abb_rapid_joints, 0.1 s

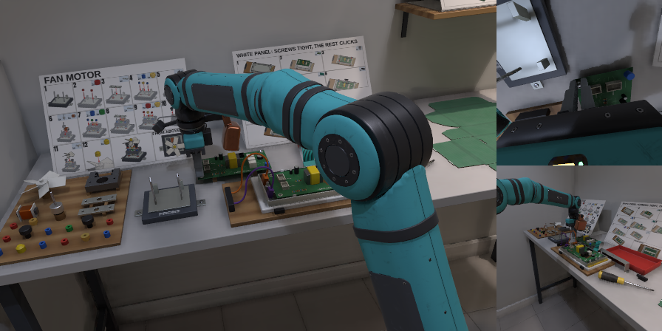R joints -38 20 81 0 79 115, 690 487 39, 0 0 -100, 98 22 0, 8. Camera -210 266 566, 86 9 -50, 5 -100 -8
MoveAbsJ [-37.8,19.9,80.7,-0.3,79.3,115.3], vmax, fine, tool0;
g_MoveTo 7.7;

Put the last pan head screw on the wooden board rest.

MoveAbsJ [-37.8,19.9,81.3,-0.3,78.7,115.3], vmax, fine, tool0;
g_MoveTo 0.0;
